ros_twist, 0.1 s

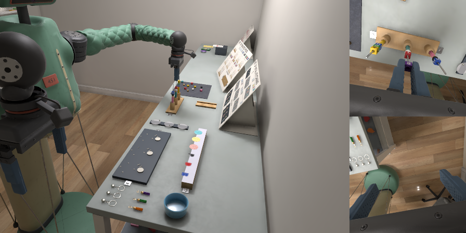R 508 -538 1191, 0 0 -100, 0 -100 0, 110. L 561 448 1032, 1 0 -100, -1 -100 0, 12. Base. Camera 834 -859 1526, -18 86 -48, 97 23 4

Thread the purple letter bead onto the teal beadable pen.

right_twist: {linear: {x: 0.000, y: 0.000, z: 0.000}, angular: {x: 0.00, y: 0.00, z: 0.00}}
right_gripper: {position: 0.110}
left_twist: {linear: {x: 0.003, y: 0.004, z: -0.025}, angular: {x: 0.00, y: 0.00, z: 0.00}}
left_gripper: {position: 0.009}
cmd_vel: {linear: {x: 0.000, y: 0.000}, angular: {z: 0.00}}
